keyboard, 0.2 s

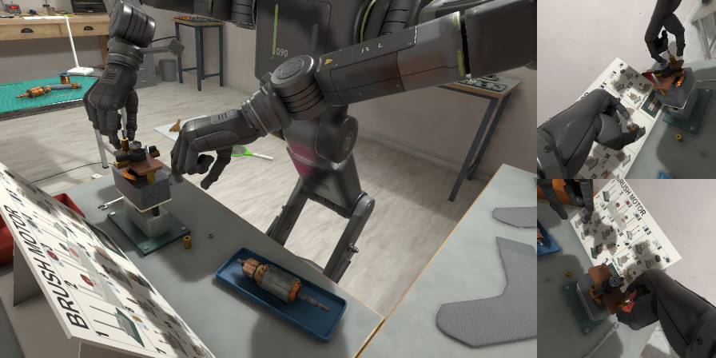R -272 289 598, 0 100 0, -22 0 -98, 15, tips 15 26 124, 15 68 125, 6 43 75, -10 40 66, -22 39 60. L -106 282 454, -31 95 -6, 93 31 19, 15, tips 15 -26 124, 15 -68 125, 6 -43 74, -10 -40 66, -21 -39 59. Base. Camera 1303, 3 52 85, 100 -6 0

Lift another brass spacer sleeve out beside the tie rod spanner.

R> x5 thumb 0 4 0 index 0 -3 0
